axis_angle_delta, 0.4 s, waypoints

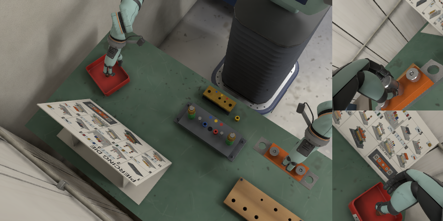R 641 -348 111, 1 -1 -100, 100 0 1, 30, tips 12 18 105, 18 61 105, 3 61 105. L 604 331 243, 8 0 -100, -100 0 -8, 16, tips 12 -25 104, 19 -55 105, 3 -51 105. Base. Camera 957 218 1303, -23 -25 -94, -60 79 -6

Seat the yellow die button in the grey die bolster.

right position: -4.2 14.3 1.2; rotation: 0.39 0.56 0.73 0.7; gripper: 3.0; thumb: 0.0 -0.1 0.0; index: 0.0 0.0 0.0
left position: -0.1 0.0 0.7; gripper: 0.1; thumb: 0.3 -2.5 -1.0; index: -0.2 1.7 -0.7; middle: 0.0 0.7 -0.3
base: 0.0 0.0 0.0
